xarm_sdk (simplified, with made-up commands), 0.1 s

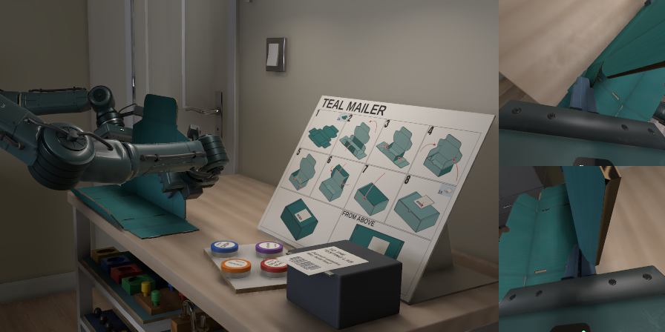R 578 -100 900, 1 85 -52, 100 -1 1, 2. L 574 158 902, 12 -56 -82, -83 -51 23, 0. Base. Camera 43 -1301 1204, 51 84 -18, 86 -52 1
right.set_servo_cartesian([578.4, -99.5, 900.3, 179.4, -58.4, 89.9])
right.set_gripper_position(18)
left.set_servo_cartesian([574.4, 157.8, 901.7, 164.4, -32.1, -49.9])
left.set_gripper_position(0)
base.move(0.0, 0.0, 0.0)

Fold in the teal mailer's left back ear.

right.set_servo_cartesian([578.4, -100.6, 898.4, 179.1, -58.2, 89.9])
right.set_gripper_position(0)
left.set_servo_cartesian([551.0, 148.7, 900.9, 167.0, -30.9, -46.2])
left.set_gripper_position(2)
base.move(-0.1, 0.0, 0.0)
